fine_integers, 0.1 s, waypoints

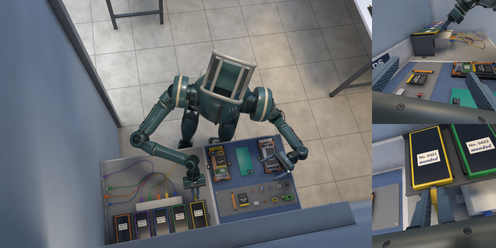R 542 -55 989, 71 22 -66, 30 -95 0, 11. L 349 320 1000, 55 -83 -7, -80 -50 -35, 110. Base. Camera 690 -162 2515, -33 0 -94, -13 99 5
54217,-5518,98885,-27269,-4175,-12247,1134,34900,32017,100029,15901,-12657,18019,11000,0,0,0

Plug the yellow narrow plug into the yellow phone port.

54808,-5387,98841,-27249,-4021,-12201,0,34900,32021,100071,15901,-12656,18019,11000,19,2,8
